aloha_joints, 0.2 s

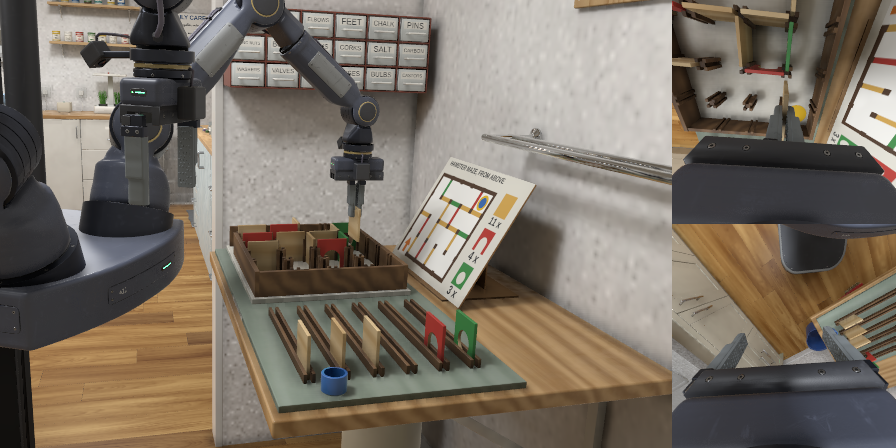R joints -14 -3 -4 118 -21 70 18, 321 -229 1124, 0 0 -100, 0 100 0, 110. L joints 29 32 -16 86 -9 50 -99, 408 523 952, 0 -1 -100, 88 47 0, 5. Torso joints 586. Base. Camera 676 -943 1265, -20 95 -22, 98 22 4
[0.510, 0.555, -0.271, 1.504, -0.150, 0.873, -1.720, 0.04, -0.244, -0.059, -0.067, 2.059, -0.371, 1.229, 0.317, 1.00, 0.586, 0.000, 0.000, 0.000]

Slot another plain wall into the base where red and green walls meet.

[0.517, 0.570, -0.270, 1.503, -0.149, 0.856, -1.723, 0.00, -0.244, -0.059, -0.067, 2.059, -0.371, 1.230, 0.318, 1.00, 0.586, 0.000, 0.000, 0.000]
